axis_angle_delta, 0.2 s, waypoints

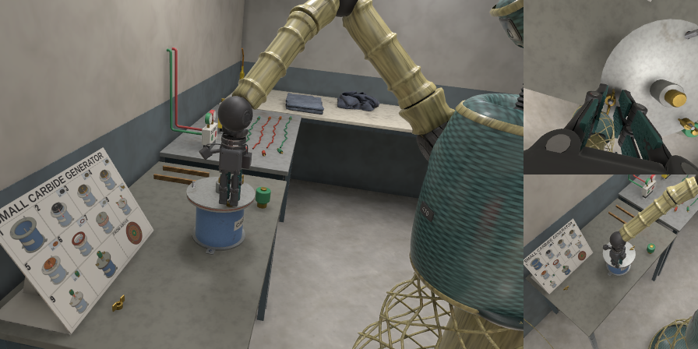R 692 -120 185, 0 0 -100, -18 -98 0, 22. Camera 698 770 660, -9 -91 -41, -99 5 10

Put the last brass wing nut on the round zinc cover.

position: 0.0 0.1 1.1; rotation: 0.00 0.05 1.00 0.2
